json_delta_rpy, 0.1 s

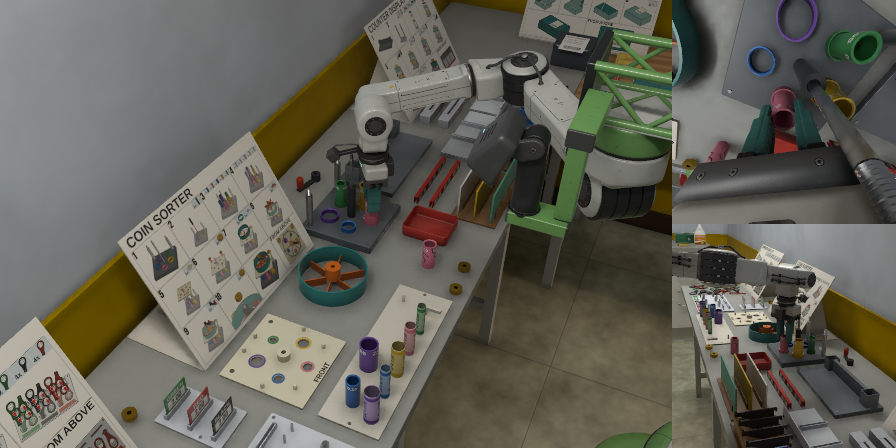R 833 -93 76, 0 -1 -100, 60 -80 1, 28. Base. Camera 275 1164 1098, 36 -70 -62, -89 -45 -1

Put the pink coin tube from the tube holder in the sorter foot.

{"arm": {"position": {"x": -0.3, "y": -0.1, "z": 0.0}, "grip": 0.42}}
